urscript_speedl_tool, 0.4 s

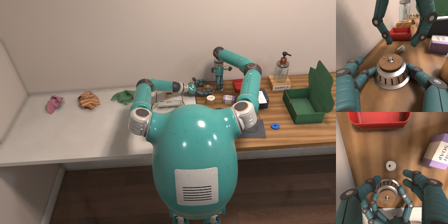R 232 1162 1588, 1 100 -1, 5 -1 -100, 47, tips 0 -33 145, 12 32 147, -12 31 147. L 160 1197 1599, 92 31 25, 21 14 -97, 78, tips 0 41 146, 12 -69 147, -12 -40 147. Base. Camera 1216, -5 65 76, 100 8 0

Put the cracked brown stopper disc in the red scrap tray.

speedl(in_tool([-0.122, -0.032, -0.033, 0.01, 0.01, 0.95]), a=5) # right
rq_move(139) # right
set_thumb([0.000, 0.000, 0.000]) # right
set_index([0.000, 0.000, 0.000]) # right
set_middle([0.000, 0.000, 0.000]) # right
speedl(in_tool([0.000, 0.000, 0.000, 0.00, 0.00, 0.00]), a=5) # left
rq_move(127) # left
set_thumb([0.000, 0.000, 0.000]) # left
set_index([0.000, 0.000, 0.000]) # left
set_middle([0.000, 0.000, 0.000]) # left
set_base([0.000, 0.000, 0.000])
